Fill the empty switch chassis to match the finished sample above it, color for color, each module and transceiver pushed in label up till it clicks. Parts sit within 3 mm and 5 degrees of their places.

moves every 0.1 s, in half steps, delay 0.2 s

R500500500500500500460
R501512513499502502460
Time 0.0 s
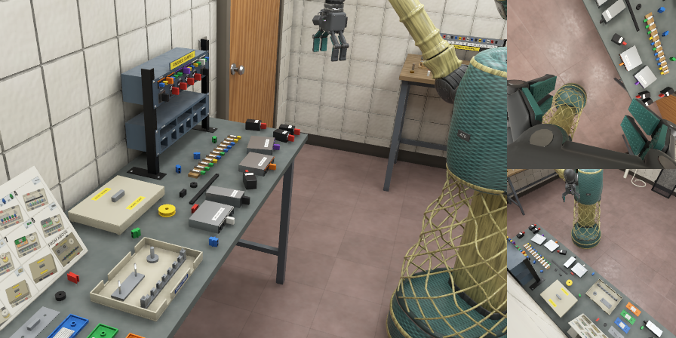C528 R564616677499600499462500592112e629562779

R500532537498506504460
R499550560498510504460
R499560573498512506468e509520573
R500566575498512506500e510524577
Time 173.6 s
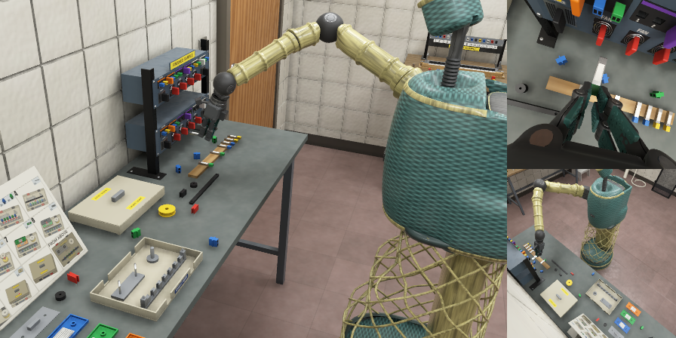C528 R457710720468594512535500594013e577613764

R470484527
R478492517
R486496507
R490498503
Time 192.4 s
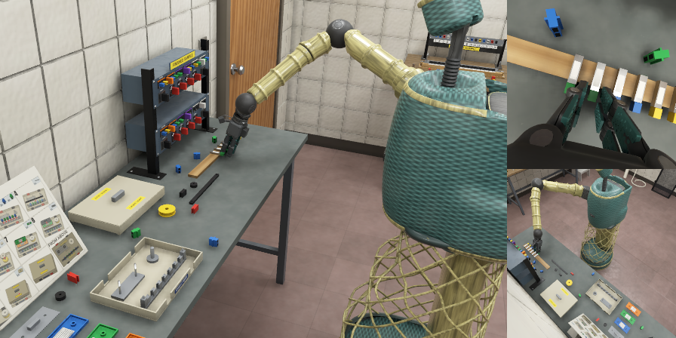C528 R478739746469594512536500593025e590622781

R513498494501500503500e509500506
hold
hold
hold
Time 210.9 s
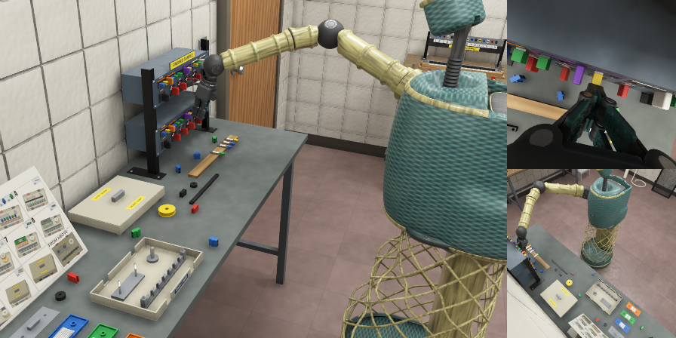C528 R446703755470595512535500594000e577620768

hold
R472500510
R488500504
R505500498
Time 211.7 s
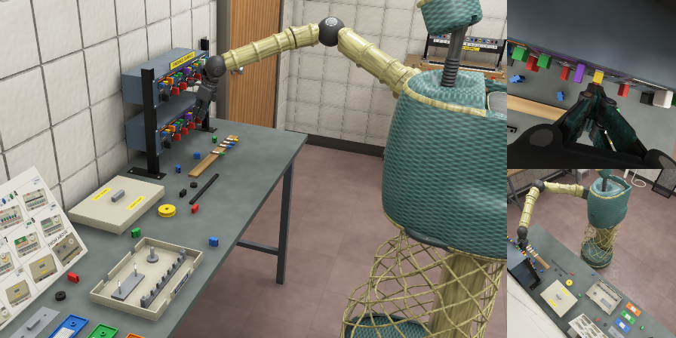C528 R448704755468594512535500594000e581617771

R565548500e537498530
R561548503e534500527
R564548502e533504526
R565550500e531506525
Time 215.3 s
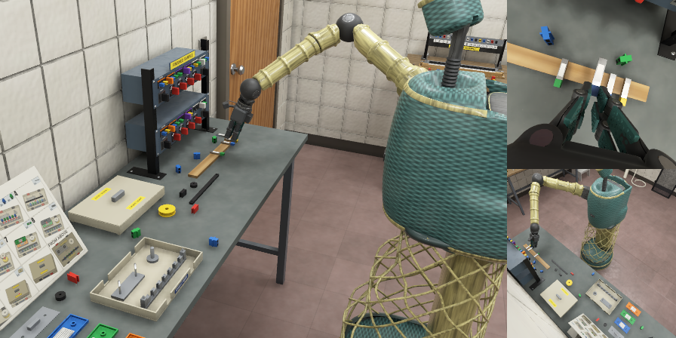C528 R481724754468594513536500593013e600616785

R443436503500498500500e477494482
R439444506e473502482
R438456509e468504478
R443466512
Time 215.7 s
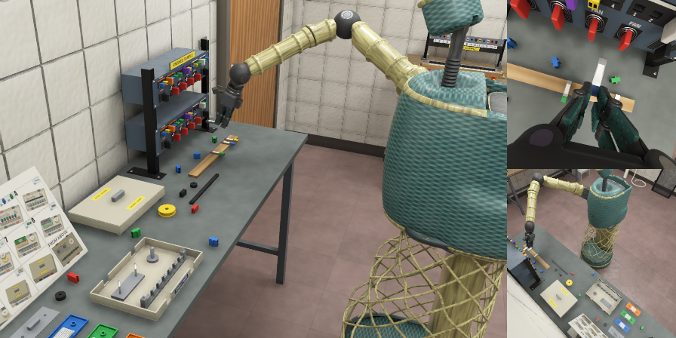C528 R470709755468594512535500594013e596613781

R455476510
R469484507
R481494505500500500500
R490500503
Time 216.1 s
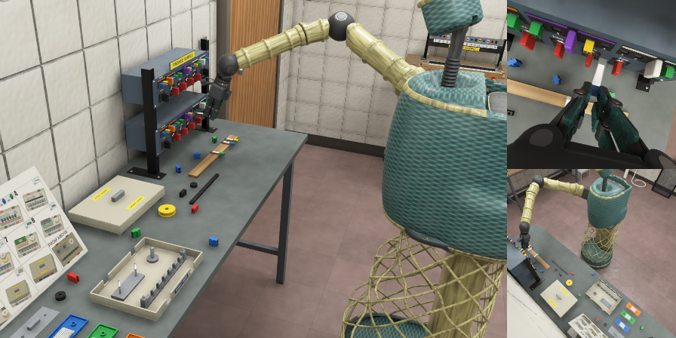C528 R459703758469594512535500594013e590614776

hold
hold
hold
R493500501499498502500
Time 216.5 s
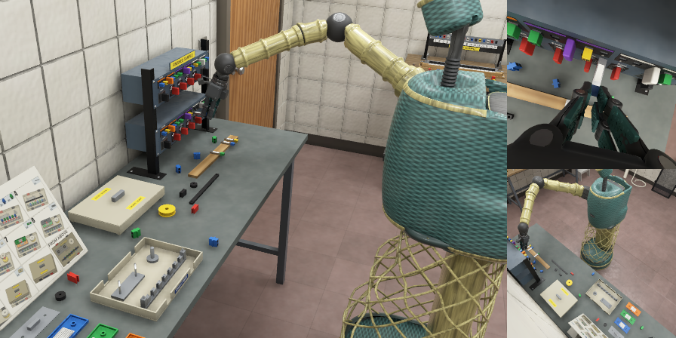C528 R457702758469594512535500594013e588614775

R485500505
R483500506
R483500504
R480498507e487514495
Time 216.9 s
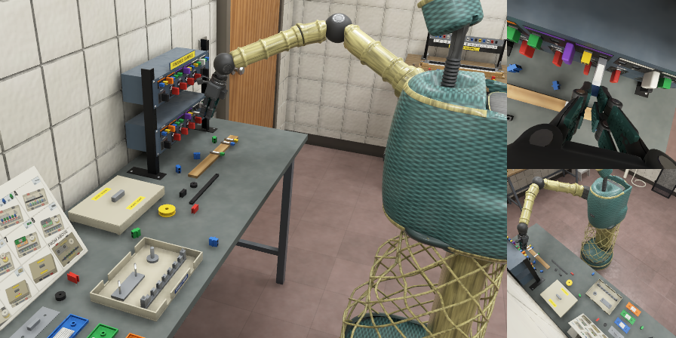C528 R455703759468594511534501594013e587615775

R477502508e487516495
R485500505
R496500500502500501500
hold
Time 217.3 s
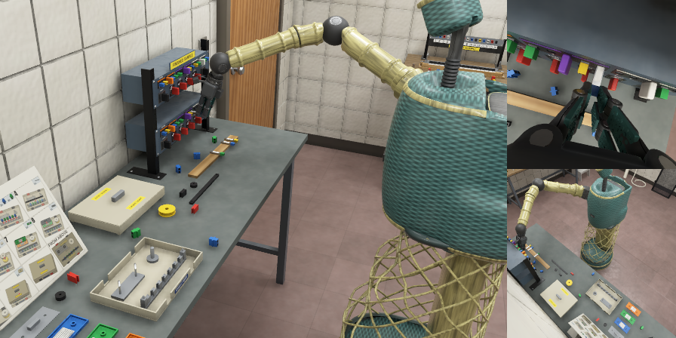C528 R451702761468594511534501594013e584618774

R501498498500500500500
R501498498498500499510
R500500500500500500506
hold
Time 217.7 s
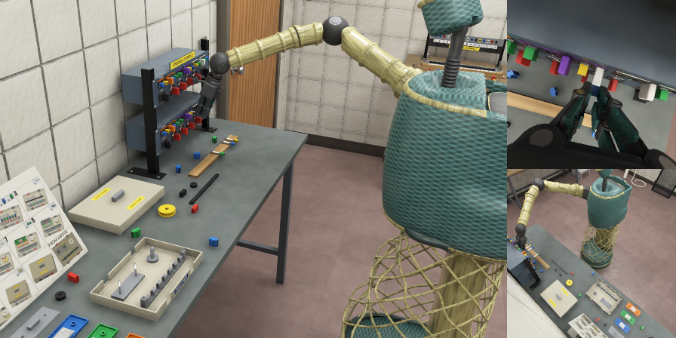C528 R450702761468594511534500594013e584617773

hold
R502498496
R510500496
R520504493
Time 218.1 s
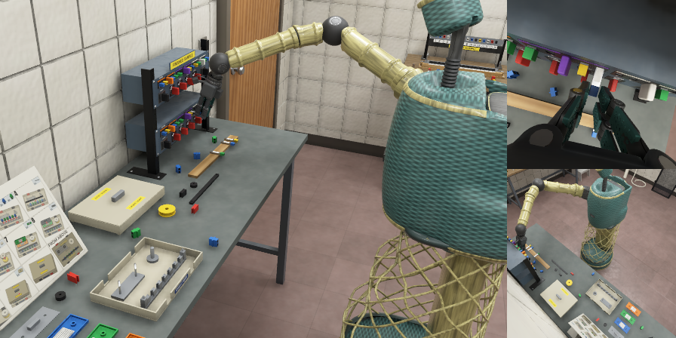C528 R450703761468594512534500594019e584618773

R523506490
R523504490
R516502493
hold
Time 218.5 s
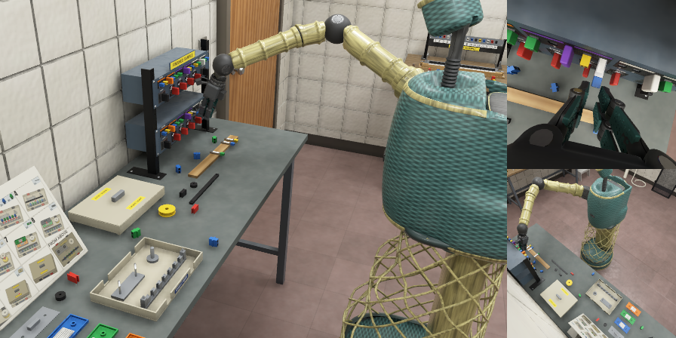C528 R454704759467594512534500594019e586616774

hold
R500500500500500500481
hold
hold
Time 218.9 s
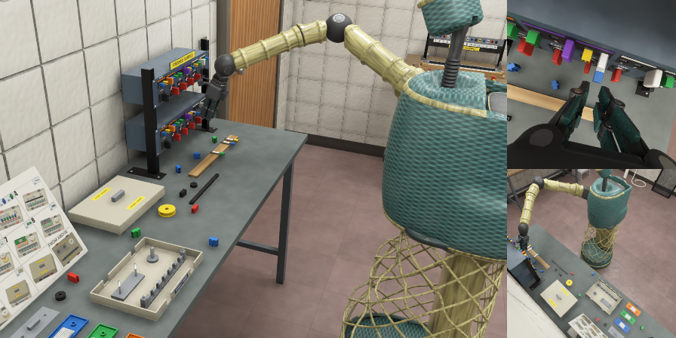C528 R456704759467594512534500594019e587615775

hold
R498500499
R493500501
R483498504e490512498
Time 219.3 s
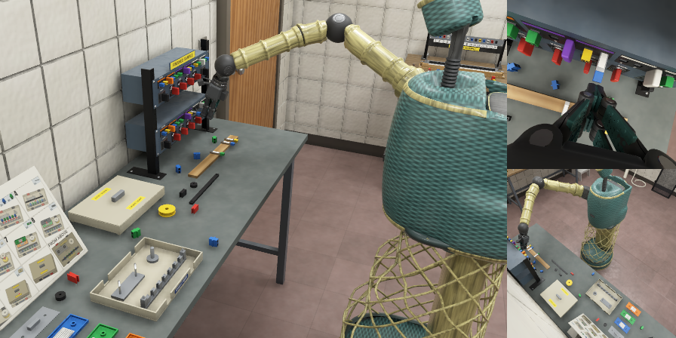C528 R456704759467594512534500594000e587615775

R473498508
R465500512
R465502512
R468498509
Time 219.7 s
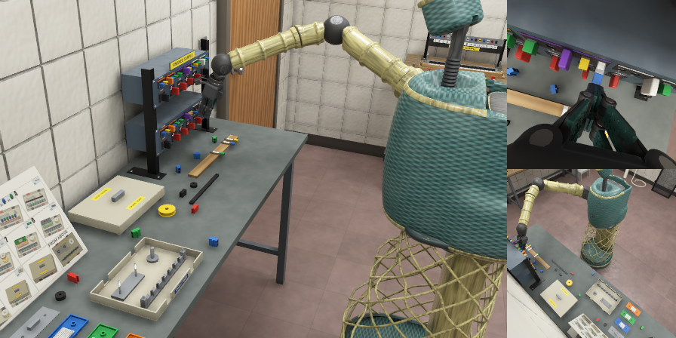C528 R452703760467594512534500594000e585617774

R475498509
R469498511
hold
hold
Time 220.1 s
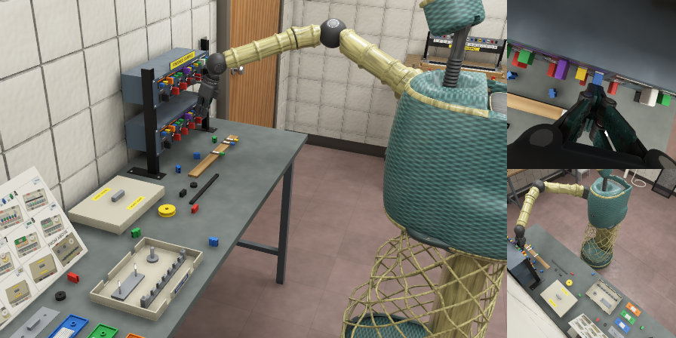C528 R449704762470595511534500594000e581620771

R488500504e510498508
R508500497
R535504493
R561510488499500502519
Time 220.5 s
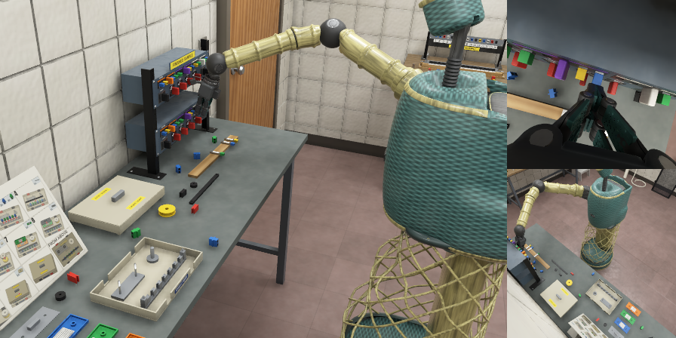C528 R449704761469594511535500594000e581620772

R572520497e552488536
R573536512e553500541
R569548521e551506540
R568550523e548506537
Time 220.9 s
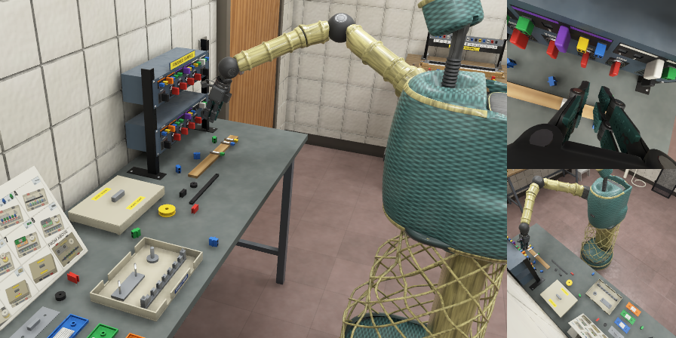C528 R459706760467594512535500594019e590615777

R569546521e546510536
R571544522501500498500e547510534
R569546521e547512532
R565546520
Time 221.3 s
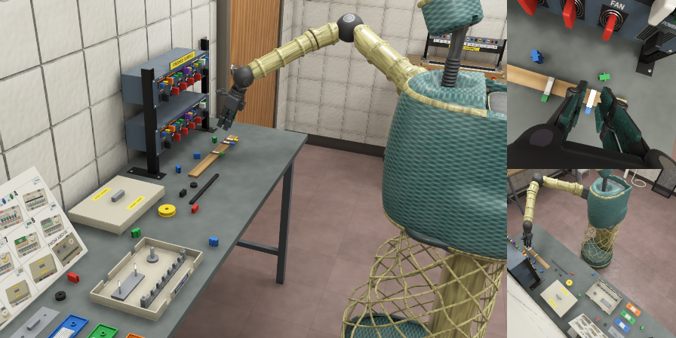C528 R476718766467594512535500594025e601617786

R553538517
R540528512
R526516506
R514508503
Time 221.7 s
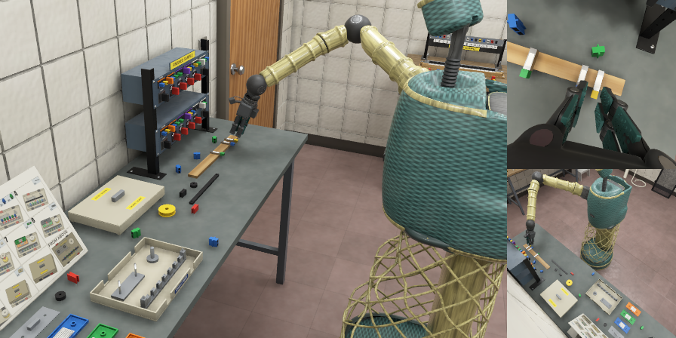C528 R489727770467594512535500594025e610619792

R506504500
hold
hold
hold
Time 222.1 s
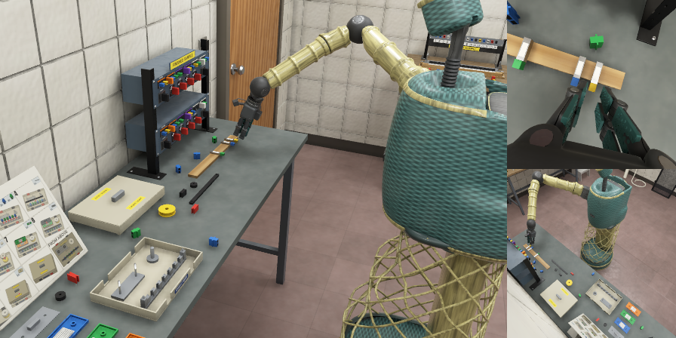C528 R491729771467594512535500594025e613619793

R496520500500502500500
R492540503500504500500e481522499
R495542502
R497528501
R500516500
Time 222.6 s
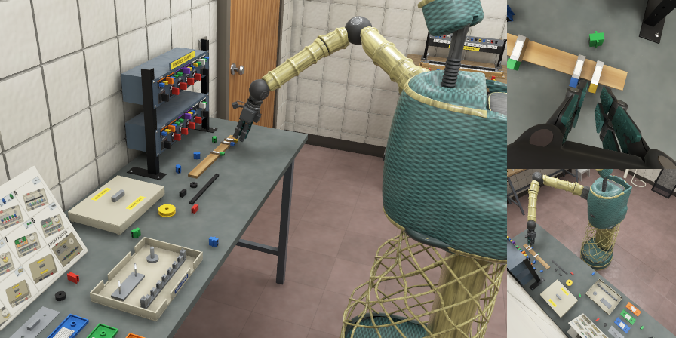C528 R491734772468594512536500593025e611622793

R501508498
R501504498
R500504500
hold
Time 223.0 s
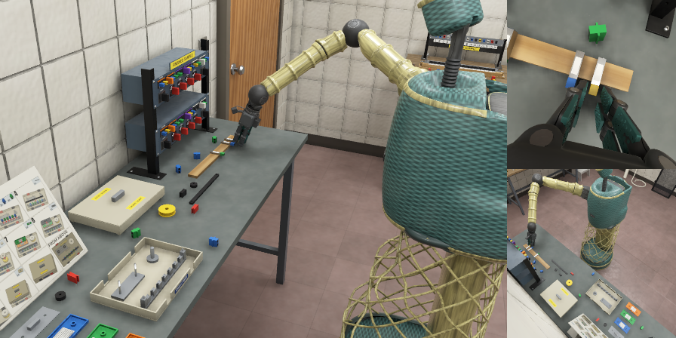C528 R490738772468594512536500593025e609624793

hold
R501498498500500500475
hold
hold
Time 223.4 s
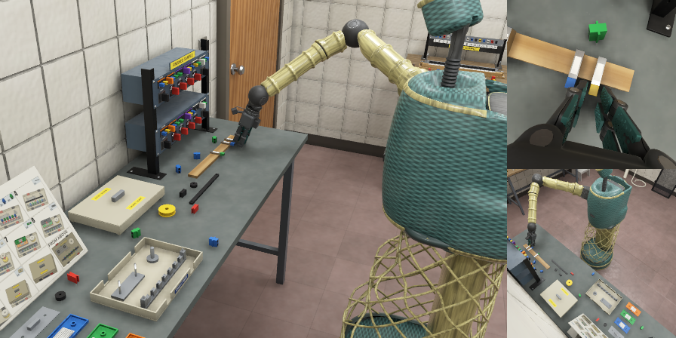C528 R490739772468594512536500593025e609624793

hold
R498494499
R498468499
R497438497e517476500
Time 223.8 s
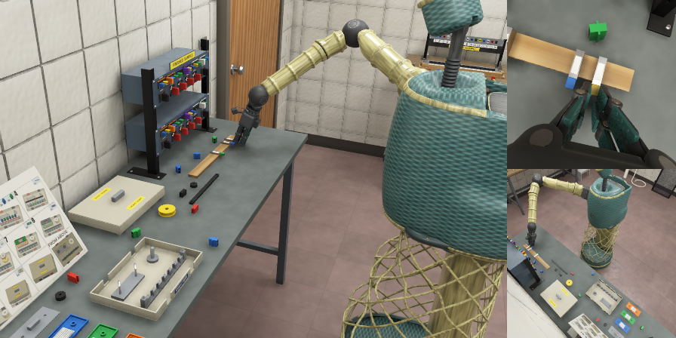C528 R490739772468594512536500593013e609624793

R486420492e512474496
R472420489e496472488
R453428483e479474478
R441436480e466480473
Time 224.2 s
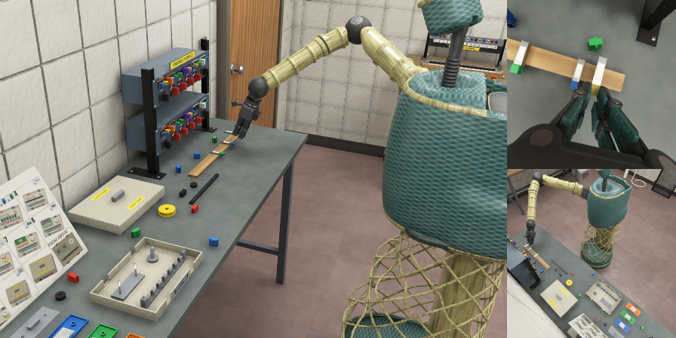C528 R489727771468594512536500593013e611620793

R437438479501498498500e458484470
R435440480e454486469
R431448485e453492468
R430460491e453500468
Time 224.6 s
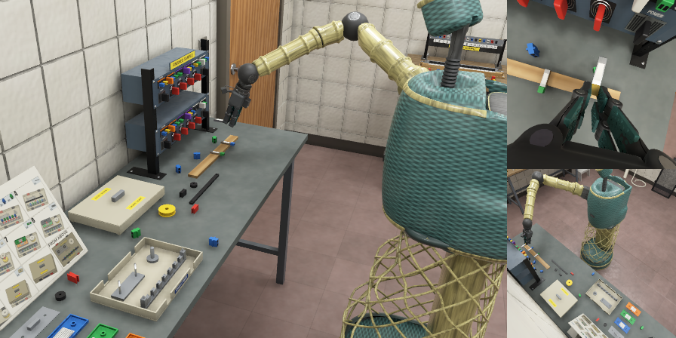C528 R478713768469594512536500593013e605615787

R441472498
R456482502
R473488504
R485496505
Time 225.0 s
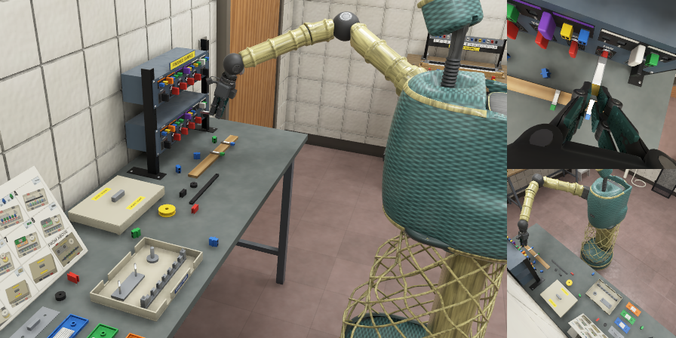C528 R464704766469594512535500594013e594615780

R493500501
hold
hold
hold
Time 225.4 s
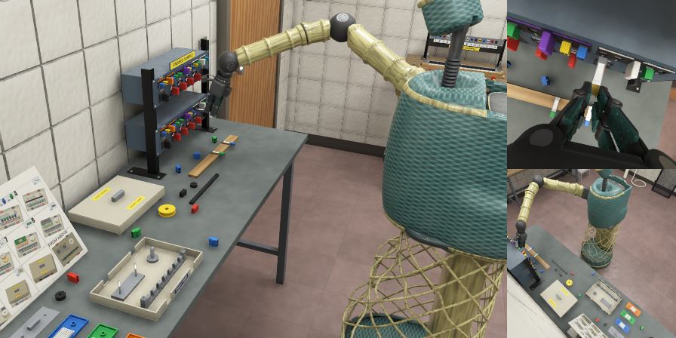C528 R459702767469594512535500594013e591615778

R496500500
R488500504499500502500
R485500505
R485500505
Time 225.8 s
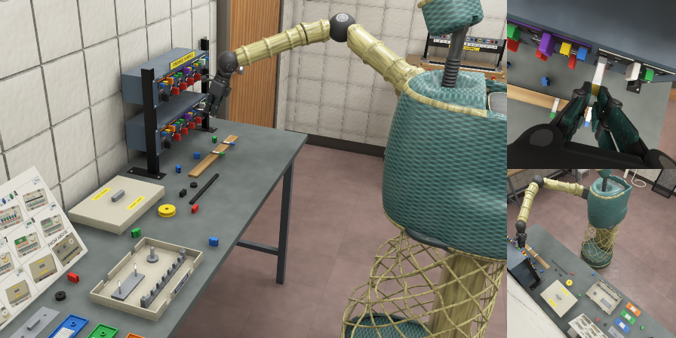C528 R458703767468594512535500594013e591615778

R483498506
R481500505e487512495
R486500503502500501500e490512498
R496500500e498504499
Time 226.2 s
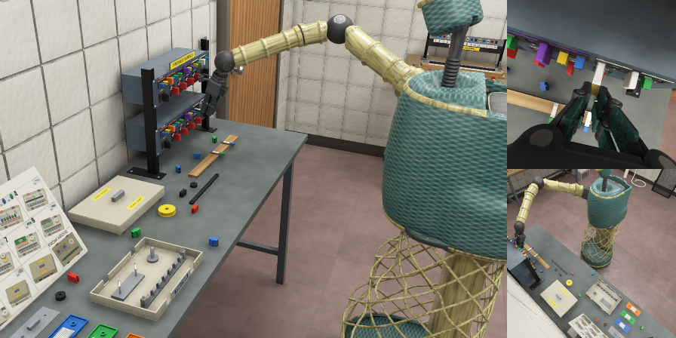C528 R455703768468594511535501594013e589617777

hold
hold
R501498498500500500510
R501500498500500500506
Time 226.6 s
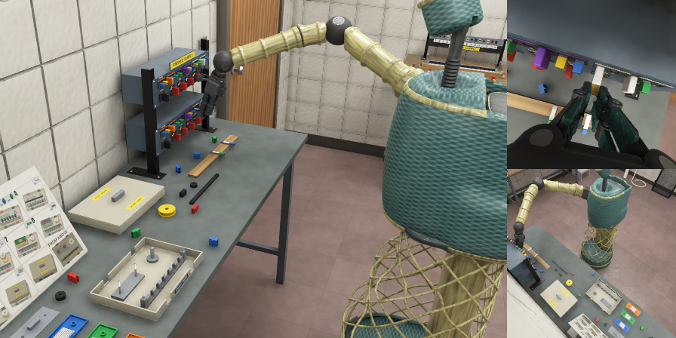C528 R454703769467594512535500594013e588618777

hold
hold
hold
R509500495
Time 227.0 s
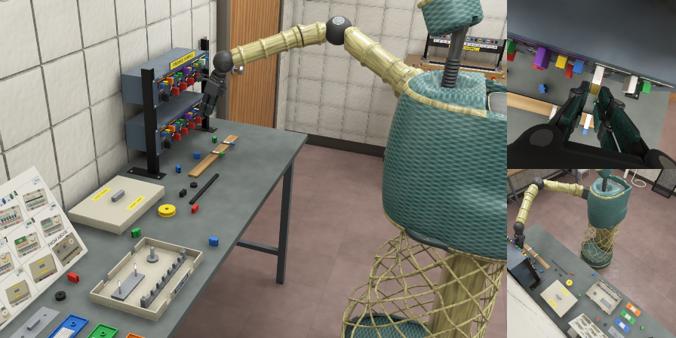C528 R454703768468594512535500594019e588618777

R518502492
R523502492499498502500
R522502494
R515502495
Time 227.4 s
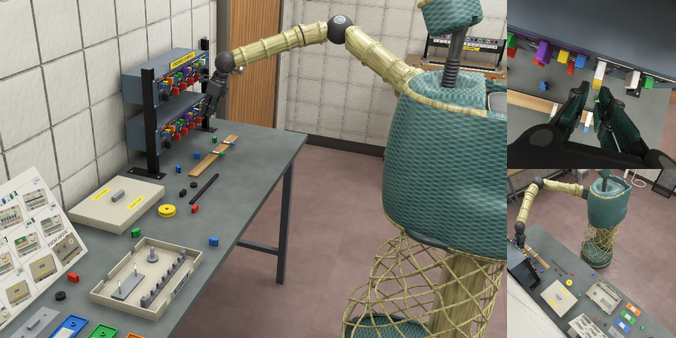C528 R456703767467594512535500594019e589617777

hold
hold
R499498497500500500481
hold
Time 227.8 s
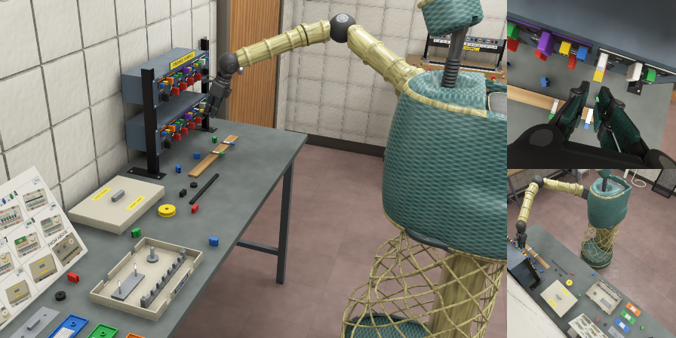C528 R459704767467594511534501594019e592616779

hold
R500500500
hold
R493500501
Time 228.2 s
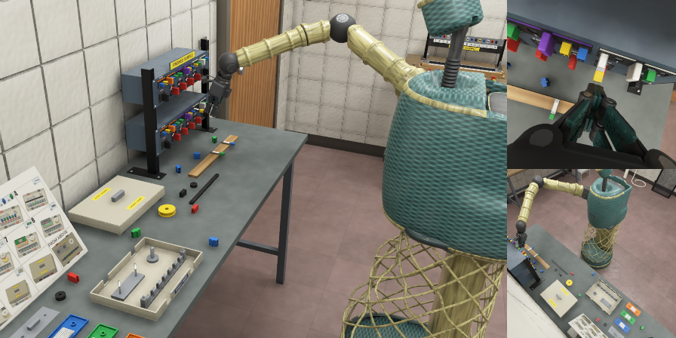C528 R459704767467594511534501594000e592616779

R483498504
R473500508
R465498512e472518489
R463500511e473518487
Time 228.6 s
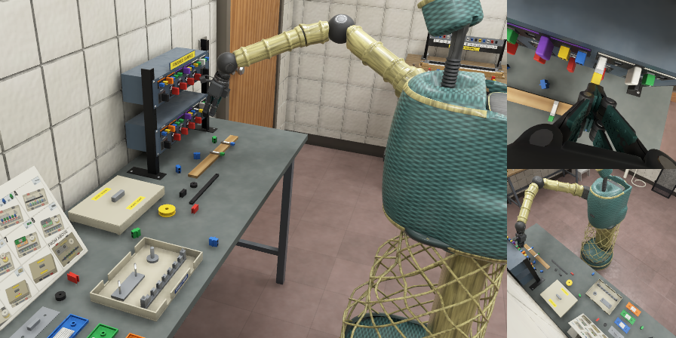C528 R456704768467594511534501594000e590617778

R468502511e476514486
R473498508e480514490
R469498511
R469498511
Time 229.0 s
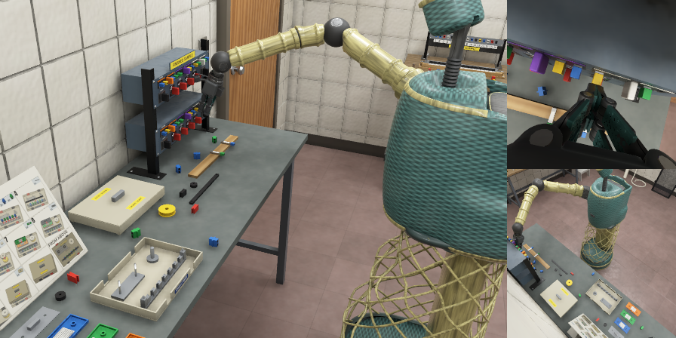C528 R452704769468594511535501594000e585620776

R468500511
R468500509
R468500509503500508500
R471500508
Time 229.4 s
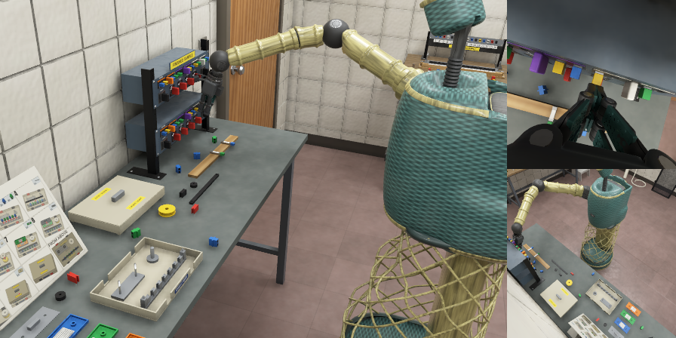C528 R451703769470595510535501594000e584621775

R486500503
R506502496
R528504483
R550510466501500503519e537482521
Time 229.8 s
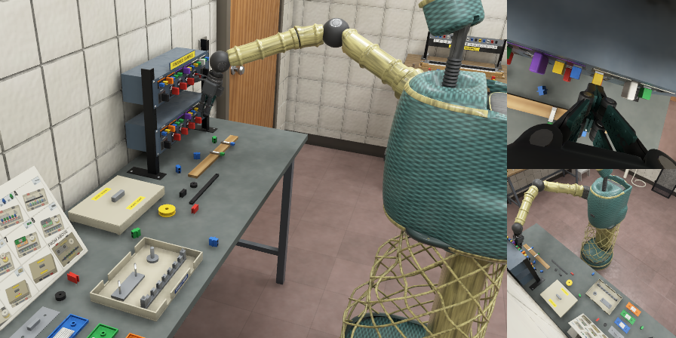C528 R451704769470595511535500594000e584620775

R557522456500500500500
R553536450
R543546446
R540550443e501494498
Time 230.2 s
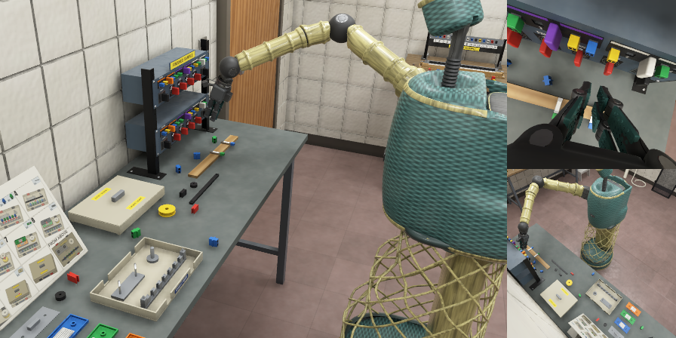C528 R461707762466593512535500594025e591616779

R539546440499502497500e497498497
R537546440e493500495
R537546440e490500492
R536546443e490500492
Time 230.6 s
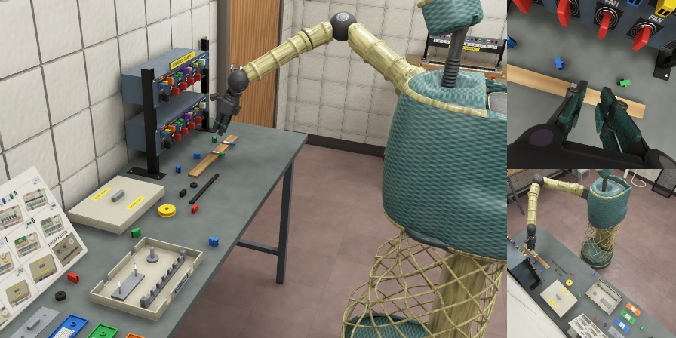C528 R470718750467594512535500594025e592614779

R530536454e490500492
R524526467e491500494
R515516480e494502498
R507510488
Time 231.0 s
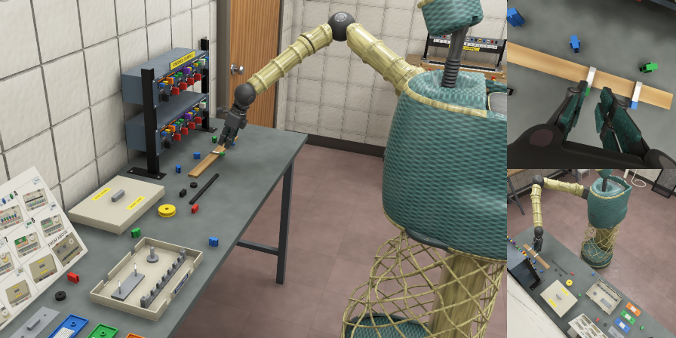C528 R476726740468594512536500593025e590614777

hold
hold
hold
R494520498
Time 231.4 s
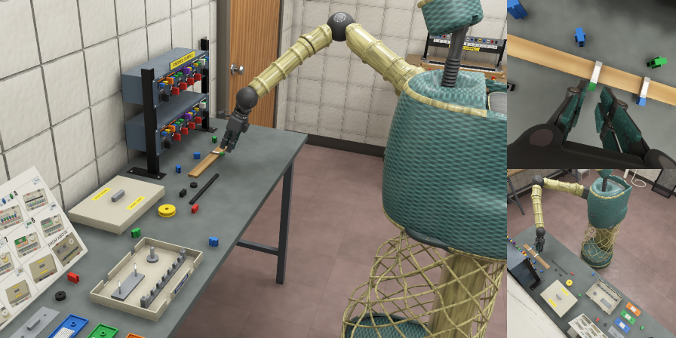C528 R478729737468594512535500593025e589614776

R491542496502502501500
R493544497
R496530498e489520500
R500516500e496518505
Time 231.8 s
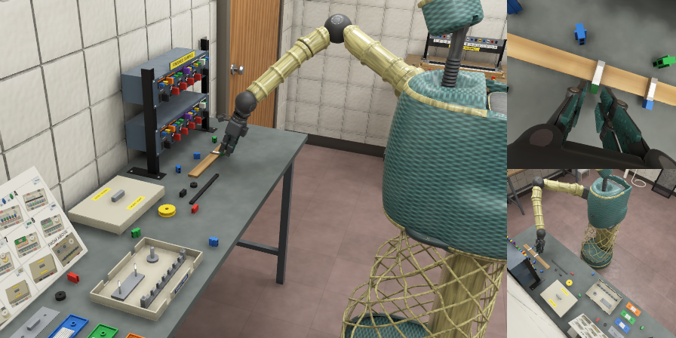C528 R477735736468594513536500593025e587616775

R502510501e497508501
R500506500
R499504497
R501502498
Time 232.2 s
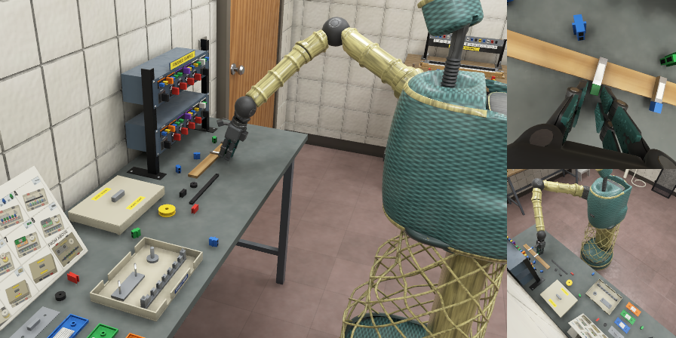C528 R477739737468594513536500593025e585619775

hold
hold
R500502500500500500475
hold
hold
